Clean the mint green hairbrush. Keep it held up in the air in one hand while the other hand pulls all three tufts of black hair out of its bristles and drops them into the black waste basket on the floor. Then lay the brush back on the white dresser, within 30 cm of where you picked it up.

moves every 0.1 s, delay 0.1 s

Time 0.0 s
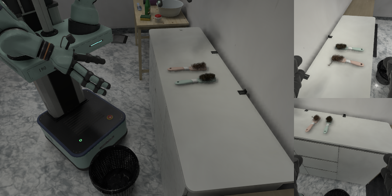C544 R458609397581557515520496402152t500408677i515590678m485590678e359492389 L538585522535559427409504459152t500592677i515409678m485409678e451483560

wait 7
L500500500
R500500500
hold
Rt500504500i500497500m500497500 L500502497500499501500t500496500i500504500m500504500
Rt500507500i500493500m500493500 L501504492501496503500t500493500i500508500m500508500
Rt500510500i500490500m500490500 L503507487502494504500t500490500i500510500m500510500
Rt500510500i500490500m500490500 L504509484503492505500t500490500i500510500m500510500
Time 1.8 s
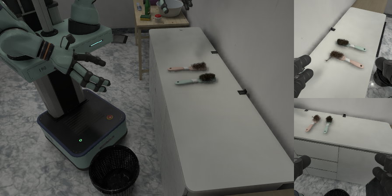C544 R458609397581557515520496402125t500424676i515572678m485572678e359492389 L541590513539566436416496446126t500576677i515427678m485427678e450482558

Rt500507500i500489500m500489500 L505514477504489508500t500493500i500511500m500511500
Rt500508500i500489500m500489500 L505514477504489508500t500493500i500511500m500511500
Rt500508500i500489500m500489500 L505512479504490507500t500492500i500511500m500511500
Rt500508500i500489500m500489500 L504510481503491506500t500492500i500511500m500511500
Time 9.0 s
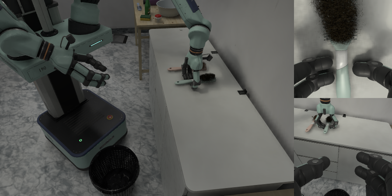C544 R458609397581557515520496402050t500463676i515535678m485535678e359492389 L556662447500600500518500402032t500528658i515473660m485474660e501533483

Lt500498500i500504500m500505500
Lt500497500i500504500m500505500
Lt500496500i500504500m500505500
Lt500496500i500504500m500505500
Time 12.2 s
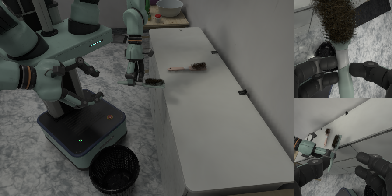C544 R457601370568554549508562422050t500463676i515535678m485535678e363501378 L484642418496588453472454416016t500521658i515482660m485483660e486504497

R488500493505500511500 L461499484491508499500i500512494e504507493
R488499494504500511500 L460499484492507500500
R487499493504501511500 L459498484492508500500
R487501494504501512500 L460499484492508499500
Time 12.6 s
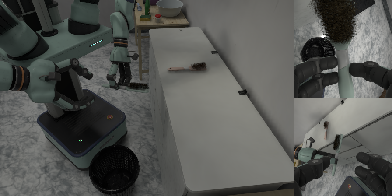C544 R451601367560560553497568427050t500463676i515535678m485535678e365501379 L467641411491582444463445425016t500521658i515482660m485483660e487507493

R490503498504501512500 L461499485492508499500
R495509502504500511500 L461499484492507499500
R501516508503500509500 L461499484492507499500e496511479
R506520513503500507500 L464499486492507499500e495510479
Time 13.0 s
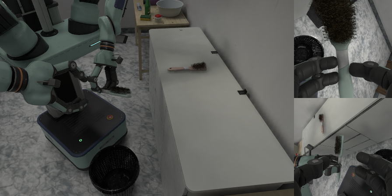C544 R448604367550566556485571431050t500463676i515535678m485535678e367501380 L450641404486576436454438436016t500521658i515482660m485483660e486511486

R509518515501500504500 L471499489494506499500
R509515513500500502500 L480500493496504500500
R508512510 L491500496
R506508507
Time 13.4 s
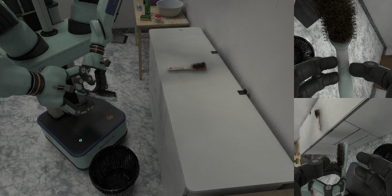C544 R451611372546568557481571432050t500463676i515535678m485535678e373503378 L439641400482571432450434444016t500521658i515482660m485483660e484514479

L500499500499500500500
R500500501
hold
hold
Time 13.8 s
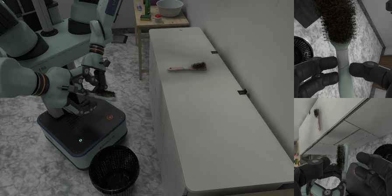C544 R452613374546568557481571432050t500463676i515535678m485535678e374504378 L439640400481570432450433445016t500521658i515482660m485483660e484515479

R503504505497501502500
R507507511493502504500
R511510516489503506500
R512511517487503506500
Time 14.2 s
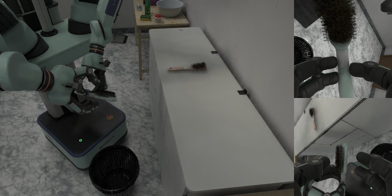C544 R454615376545573552477566428050t500463676i515535678m485535678e375502380 L439640400481570432450433445016t500521658i515482660m485483660e484515479

R512512517487503507500
R512512517487503507500
R511514515488503506500
R510515513490503505500t500501500i500499500m500499500
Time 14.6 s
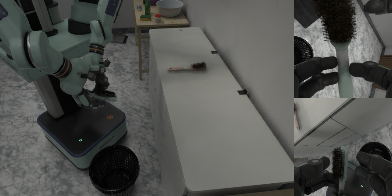C544 R459621383539585536468549419050t500463676i515535678m485535678e380497390 L439640400481570432450433445016t500521658i515482660m485483660e484515479

R509517510491502504500
R509517509492501504500t500504500i500497500m500497500
R508515509493501504500t500501500i500499500m500499500
R507512508494502503500t500503500i500496500m500496500
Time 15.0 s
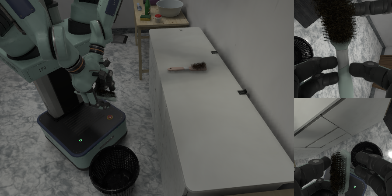C544 R463628387534591524463537415046t500465676i515534678m485534678e388496396 L439640400481570432450433445016t500521658i515482660m485483660e484515479

R504507504t500504500i500496500m500496500
Rt500501500i500499500m500499500
Rt500506499i500496499m500496499
R499500500t500501500i500499500m500499500
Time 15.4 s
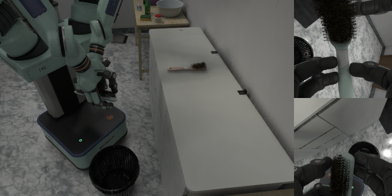C544 R464630388533592520461532414040t500468676i515531678m485531678e393496399 L439640400481570432450433445016t500521658i515482660m485483660e484515479

Rt500502500i500498500m500498500
Rt500507498i500495499m500495499 Lt500487494i500512493
Rt500501500i500500501m500500501
Rt500504500i500497500m500497500
Rt500508498i500493499m500493499
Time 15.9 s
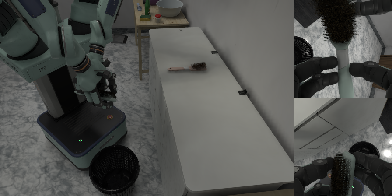C544 R464630388533592520461532414033t500472676i515528678m485528678e393496399 L439640400481570432450433445016t500521658i515483660m485483660e484515479

Rt500515496i500488497m500488497
Rt500514496i500488497m500488497
Rt500514496
Rt500514495i500489497m500489497
R500500500501499500500t500515495i500489497m500489497
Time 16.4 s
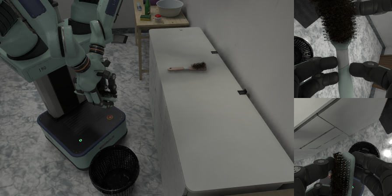C544 R464630388533592520461533414028t500475676i515525678m485525678e392496399 L439640400481570432450433445016t500521658i515483660m485483660e484515479

R499499499504499498500
R498499498508498496500
R498499496511498494500
R498499496513497493500
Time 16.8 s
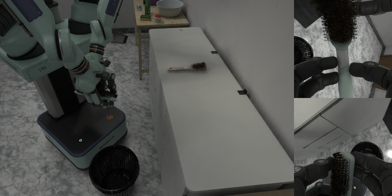C544 R464630388535590526463538415027t500475676i515524677m485524677e390498395 L439640400481570431450433445016t500522659i515483659m485483660e485515479

R498499496514497493500m500489497
R497499495515496492500i500489497
R497499495515496492500
R497500495515496492500t500515495
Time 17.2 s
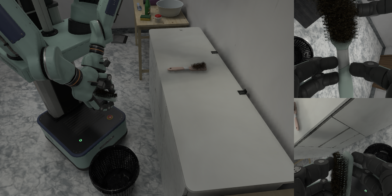C544 R463630387542580544472557423027t500475676i515524677m485524677e385504382 L439640400481570432449433445016t500522659i515483659m485483660e484515479

R498500496516497491500
R498500496516497491500
R498501495516496492500t500515495m500489497
R498501495515496492500i500489497
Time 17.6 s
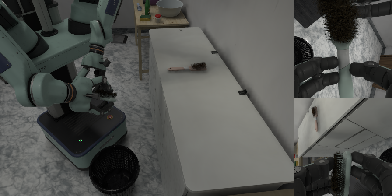C544 R462629386547565559482573434026t500476676i515524677m485524678e382515370 L439640400481570432449433445016t500522659i515484659m485483660e484514479

R498501495514497492500
R497501495513497493500
R498501496512498494500m500488496
R499501497510498495500i500488496
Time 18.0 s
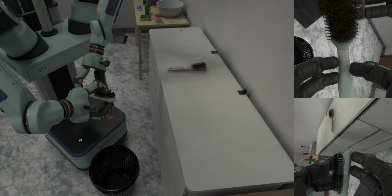C544 R461629384550544575495588452025t500476676i515524678m485524678e380528361 L439640400481571432449434445016t500522660i515484659m485483660e484514479

R499501497509498495500
R498501496508498495500
R498501496508498495500t500514495 Lt500486492i500509495m500512495
R499501497508498496500
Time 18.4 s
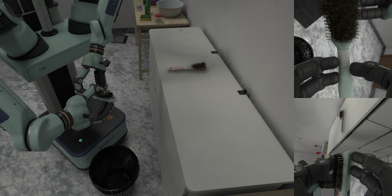C544 R461629383551530581503593464024t500477676i515524678m485523678e379539355 L439640400481571432449434445016t500522660i515484658m485483659e484514479

R498501497508498496500t500510497i500492498m500492498
R499501498507499497500t500501500i500498500m500498500
R499502498505499498500t500495503i500503502m500502502
Rt500496502i500502501
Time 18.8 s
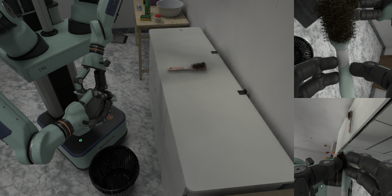C544 R460629381550518585509596474006t500487673i515515675m485516676e378547352 L439640400481571432450433445016t500522659i515483659m485484660e484515479

R499502499501500499500t500499501i500500501m500500501
R499501498502500499500t500502500i500498500m500498499
R500502498502499499500t500497502i500502502m500500501
R501501500t500500502i500499501m500497501
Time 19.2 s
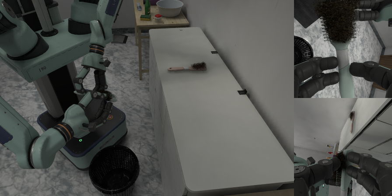C544 R460630381550514586511597478010t500484675i515516677m485517677e378551351 L439640400481570431450433445016t500522659i515483659m485483660e485515479

Rt500501502i500498501
Rt500504500i500496500m500496500
Rt500505500i500496500m500495500
R500500500t500505500i500495500m500495500
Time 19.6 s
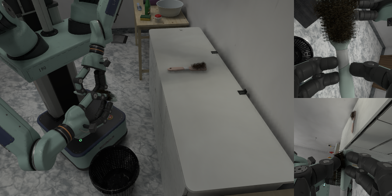C544 R460630381549513586512597479008t500485677i515515678m485514678e378552351 L439640400481570431450433445016t500522659i515483659m485484660e485515479

Rt500504500m500495500
R500500500t500505500i500495500m500499500
R500501499502500499500t500501500i500495500
R499502499504500498500i500499500
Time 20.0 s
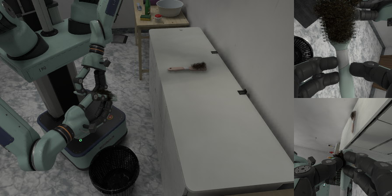C544 R460630380549513586512597478000t500488677i515510678m485511679e378552351 L439640400481570431450433445016t500522659i515483659m485484660e485515479

R499503499t500506497i500496498m500494498
R500502499503499499500 Lt500485491i500510496
R500502499504499498500
R500502499504499498500i500498499
